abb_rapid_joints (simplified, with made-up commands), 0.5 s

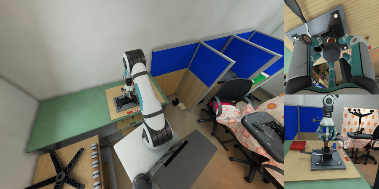R joints 16 50 97 0 34 166, 591 -153 973, 0 0 -100, -100 4 0, 72, tips 0 -44 146, 42 -14 146, 26 35 146, -26 36 146, -42 -14 146. Torso joints 875. Base. Camera 2 140 1813, 47 -37 -80, -61 -79 0
MoveAbsJ [16.2,49.8,96.5,0.0,33.6,166.2], v10, fine, tool0;
g_MoveTo 71.5;
Set_thumb [0.0,-43.7,146.4];
Set_index [41.7,-13.5,146.3];
Set_middle [25.8,35.3,146.4];
Set_ring [-25.5,35.7,146.4];
Set_little [-41.6,-13.6,146.3];
Set_torso [875.5];
Set_base [0.0,0.0,0.0];

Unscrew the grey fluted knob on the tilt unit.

g_MoveTo 45.9;
Set_thumb [0.0,-31.4,146.4];
Set_index [30.8,-10.0,146.3];
Set_middle [18.4,25.8,146.4];
Set_ring [-19.1,25.8,146.4];
Set_little [-30.7,-10.1,146.3];
Set_base [-0.2,0.0,0.0];
